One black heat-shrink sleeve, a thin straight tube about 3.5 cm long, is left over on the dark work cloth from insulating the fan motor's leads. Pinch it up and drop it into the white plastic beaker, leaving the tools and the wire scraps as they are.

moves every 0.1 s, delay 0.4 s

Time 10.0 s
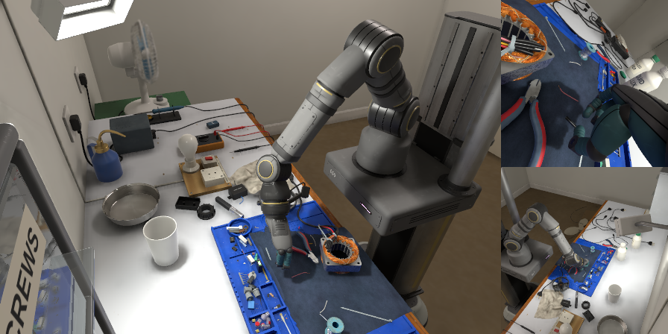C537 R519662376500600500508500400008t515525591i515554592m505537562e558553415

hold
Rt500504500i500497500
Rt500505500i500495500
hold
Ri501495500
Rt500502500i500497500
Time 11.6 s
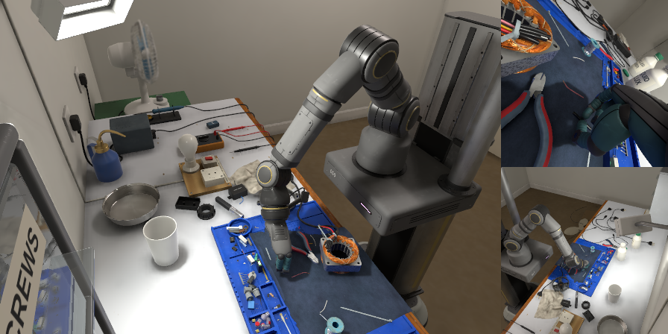C537 R519664376500600500508500400000t515534591i515552591m505537562e557554415

Rt500504500
Rt500501499i500498500
Rt501503498i501495499m500500498
Rm500500497
R500498501
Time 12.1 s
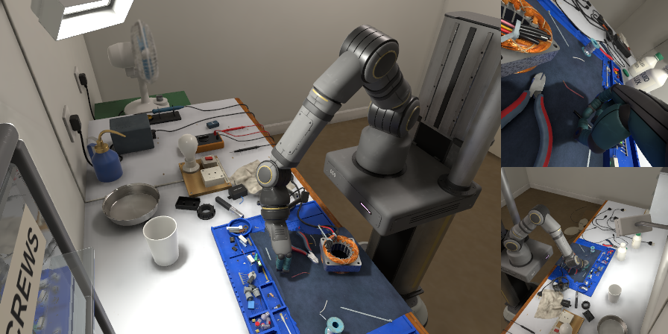C537 R519664376500600500508500400000t515538591i515552591m505537562e557554415

R500495501m500500497
R500491501i500496498m500500497
R500488500
R500485500
R499481500m500500497
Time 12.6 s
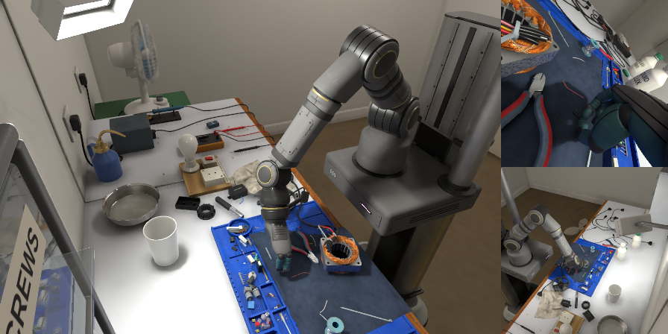C537 R519664376500600500508500400000t515537591i516550592m505537559e558553415

R499476501
R499475501
R500482501
hold
hold
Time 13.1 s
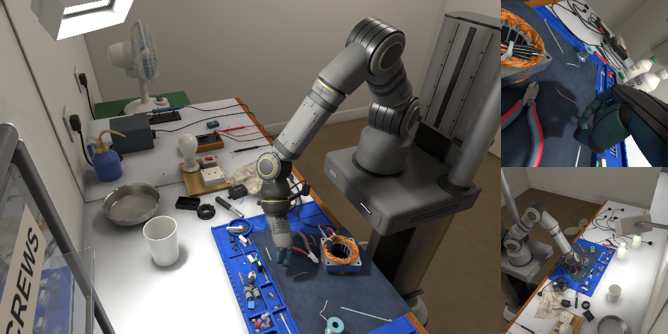C537 R519657376500600500508500400000t515537591i515550592m505537555e561549418

hold
R495488501500505500500
R489476501500510500500
R482466502500516500500
R476463503500519500500
R469464503500521500500
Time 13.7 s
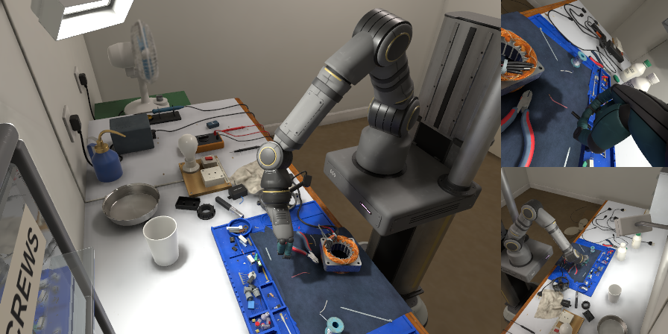C537 R519652376500600500508500400000t515537591i515550592m505537554e563547419

R463467503499522500500
R458473504500522500500e502501497
R455478504500522500500
R454484504500522500500
R452489505500522500500
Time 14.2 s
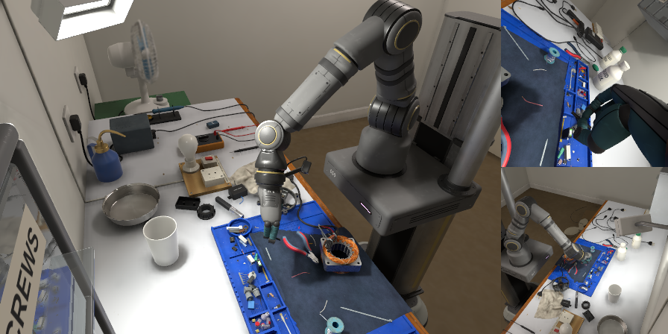C537 R511639377500600500485500401000t515537591i515550592m505537554e569543424

R451493505500522501500
R451497505500522501500
R451500505500522501500
R451504505499522501500
R451507504499522501500
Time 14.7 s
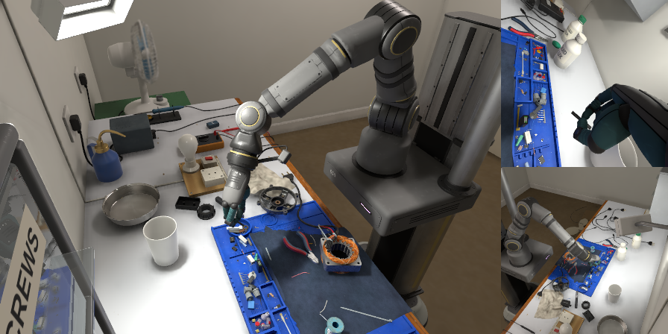C537 R489629379501600500450501414000t515537591i515550591m505537554e565546420

R452510504500522501500
R454511505500521500500
R457513504500520500500e479536482
R464512504500517501500
R473510502500513501500
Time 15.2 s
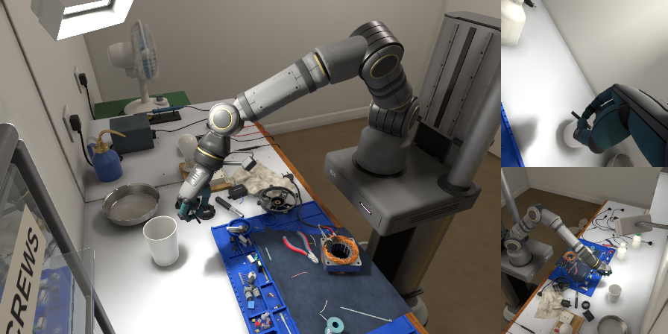C537 R468630381500600500424500435000t515537591i515550591m505537554e556556412

R485506502
hold
hold
hold
R500500500t500503498i501497499m500501500
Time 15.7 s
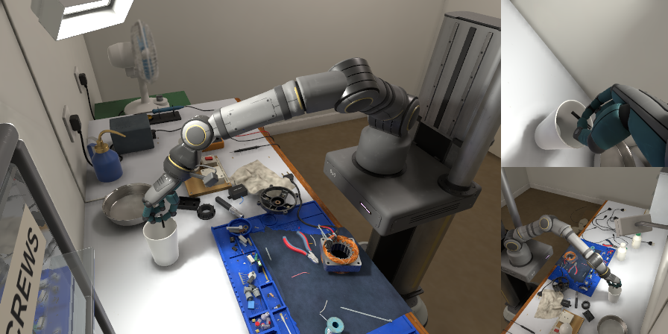C537 R452635383501600500410501456000t515537591i515550591m505537554e549568407

Rt500501499i500499499m500501500
Rt500499500i500501500m500499500
Rt500498500i500502500m500499500
Rt500497500i500503500
Rt500490500i499506500m500500503
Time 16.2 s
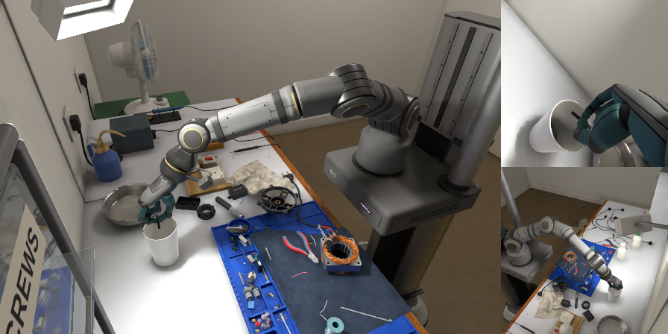C537 R451636383500600500409500459000t515537591i515550592m505537554e548570407

Rt499487500i498508500m500500505
Ri499506500m500500505
Rt499493500i500502500m500500505
Ri500498500
Ri500498500
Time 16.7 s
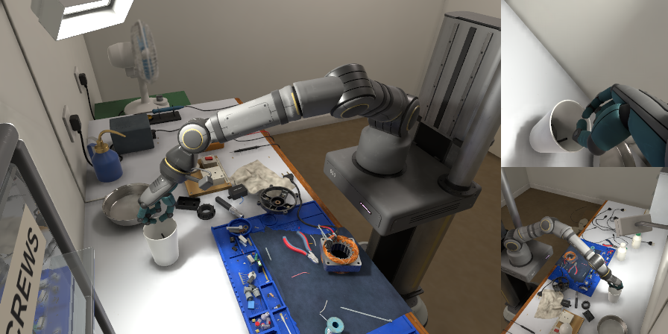C537 R451636383500600500409500458000t515534591i515553591m505536555e548570407

hold
hold
Rm500500501
hold
R499499502
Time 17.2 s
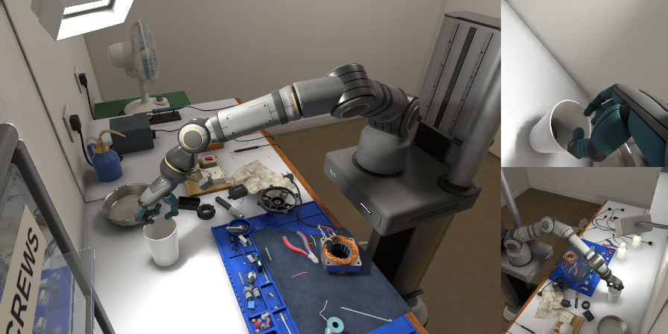C537 R451636383500600500409500458012t514522591i514557591m505536562e548570407

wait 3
R506488503
R514476507
R524465511
R531463515
R537465518
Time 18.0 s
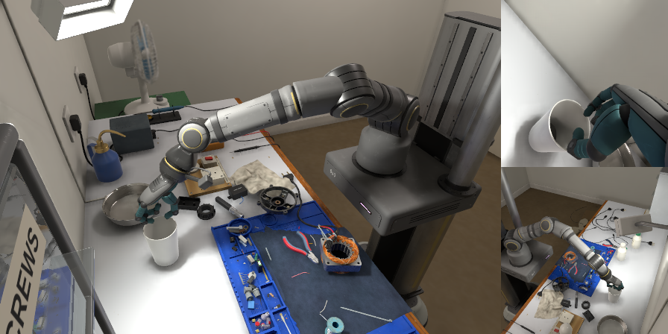C537 R450636383500600500409500458012t514522591i514557591m505536562e548570407

R540469520
R538476519e536469514
R532483516e530477513
R520491510
R509496505
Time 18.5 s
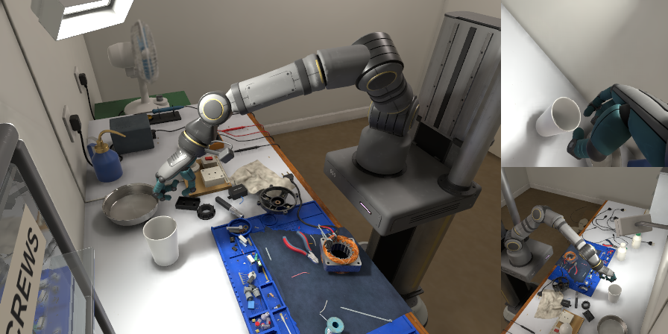C537 R463621388499600500409499458012t514522591i514557591m505536562e559556410

R502499502
hold
hold
hold
hold
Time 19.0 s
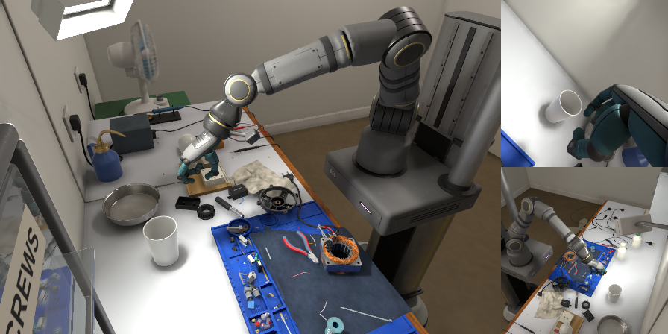C537 R473616393500600500409500458012t514522591i514557591m505536562e570546415

hold
hold
hold
hold
hold
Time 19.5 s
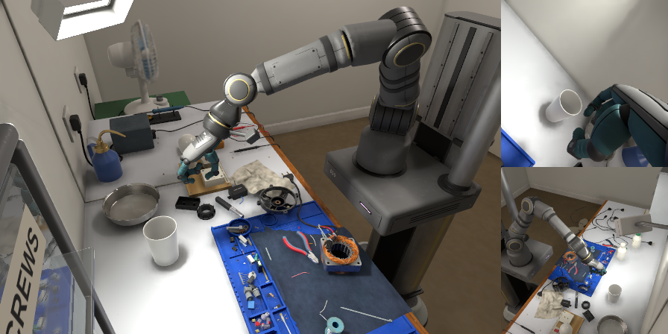C537 R473616393500600500409500458012t514522591i514557591m505536562e570546415

hold
hold
hold
hold
hold
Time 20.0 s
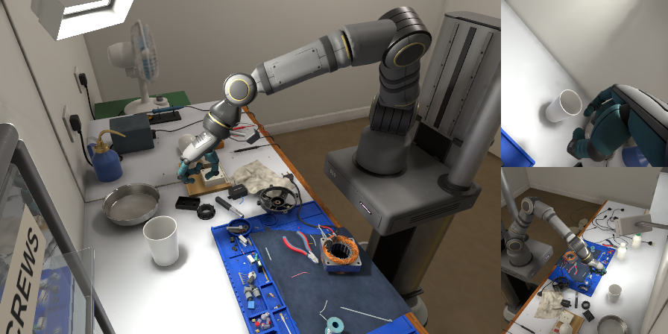C537 R473616393500600500409500458012t514522591i514557591m505536562e570546415

done
